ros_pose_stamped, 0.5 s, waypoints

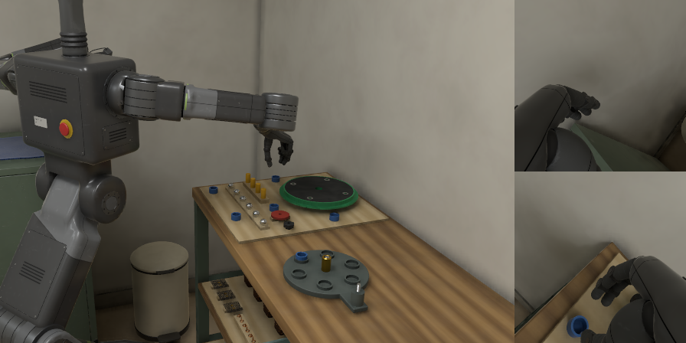R 544 -276 77, 0 0 -100, 94 -35 0, 36, tips 15 21 124, 23 73 125, 6 72 125, -10 40 66, -21 39 59. L 400 428 224, 0 0 -100, -85 -53 0, 96, tips 15 12 123, 21 -106 124, 4 -106 125, -13 -107 122, -28 -104 102. Base. Camera -909 -1147 668, 79 51 -35, 55 -83 3
right_pose: {position: {x: 0.5444, y: -0.2760, z: 0.0765}, orientation: {x: -0.821, y: -0.570, z: 0.001, w: 0.002}}
right_gripper: {position: 0.0360}
right_thumb: {thumb_x: 0.0152, thumb_y: 0.0214, thumb_z: 0.1243}
right_index: {index_x: 0.0235, index_y: 0.0725, index_z: 0.1254}
right_middle: {middle_x: 0.0063, middle_y: 0.0724, middle_z: 0.1249}
right_ring: {ring_x: -0.0098, ring_y: 0.0405, ring_z: 0.0659}
right_little: {little_x: -0.0213, little_y: 0.0387, little_z: 0.0594}
left_pose: {position: {x: 0.4002, y: 0.4283, z: 0.2237}, orientation: {x: 0.875, y: -0.485, z: 0.000, w: 0.001}}
left_gripper: {position: 0.0960}
left_thumb: {thumb_x: 0.0150, thumb_y: 0.0120, thumb_z: 0.1231}
left_index: {index_x: 0.0211, index_y: -0.1057, index_z: 0.1242}
left_middle: {middle_x: 0.0040, middle_y: -0.1062, middle_z: 0.1253}
left_ring: {ring_x: -0.0126, ring_y: -0.1069, ring_z: 0.1215}
left_little: {little_x: -0.0282, little_y: -0.1044, little_z: 0.1022}
base: {forward: 0.0000, left: 0.0000, turn_left: 0.000}

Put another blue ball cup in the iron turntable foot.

right_pose: {position: {x: 0.5420, y: -0.2779, z: 0.0756}, orientation: {x: -0.822, y: -0.569, z: 0.000, w: 0.002}}
right_gripper: {position: 0.0363}
right_thumb: {thumb_x: 0.0153, thumb_y: 0.0212, thumb_z: 0.1243}
right_index: {index_x: 0.0235, index_y: 0.0726, index_z: 0.1253}
right_middle: {middle_x: 0.0062, middle_y: 0.0724, middle_z: 0.1249}
right_ring: {ring_x: -0.0098, ring_y: 0.0405, ring_z: 0.0655}
right_little: {little_x: -0.0207, little_y: 0.0386, little_z: 0.0596}
left_pose: {position: {x: 0.4000, y: 0.4283, z: 0.2238}, orientation: {x: 0.875, y: -0.485, z: 0.000, w: 0.001}}
base: {forward: 0.0001, left: 0.0000, turn_left: 0.000}
